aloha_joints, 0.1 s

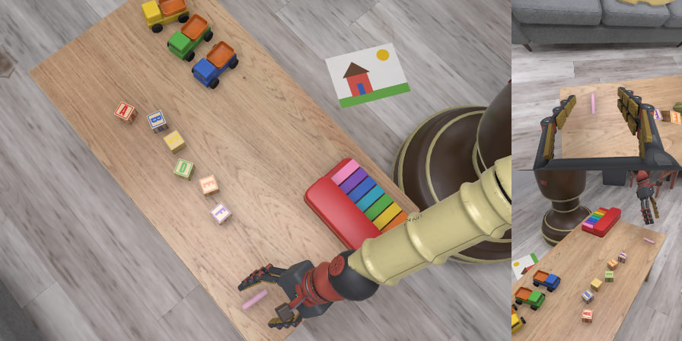R joints -80 41 49 49 -42 10 -146, 207 810 161, 21 52 -83, 98 -12 17, 88. Torso joints 51. Camera 246 801 1129, 19 -17 -97, -66 -75 1
[-1.394, 0.710, 0.864, 0.849, -0.739, 0.172, -2.548, 0.66, 0.051]

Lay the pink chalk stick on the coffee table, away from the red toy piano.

[-1.397, 0.690, 0.858, 0.872, -0.736, 0.183, -2.553, 0.97, 0.051]
